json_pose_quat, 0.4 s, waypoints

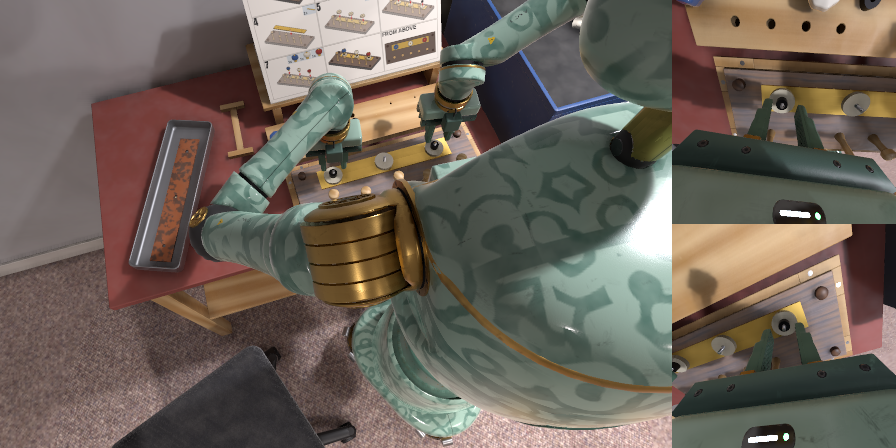R 396 -32 75, 1 1 -100, -10 -100 -1, 32. L 382 207 72, 0 1 -100, -10 -99 -1, 32. Base. Camera -84 284 865, 38 -6 -92, -22 -98 -3
{"right": {"position": [0.396, -0.032, 0.075], "rotation": [0.004, -0.999, 0.049, -0.004], "gripper": 0.032}, "left": {"position": [0.382, 0.207, 0.072], "rotation": [0.003, -0.999, 0.052, 0.000], "gripper": 0.032}, "base": [0.000, 0.000, 0.000]}

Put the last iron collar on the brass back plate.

{"right": {"position": [0.488, -0.130, 0.091], "rotation": [0.002, -0.999, 0.049, -0.002]}, "left": {"position": [0.509, 0.127, 0.070], "rotation": [0.003, -0.996, 0.085, 0.004]}}
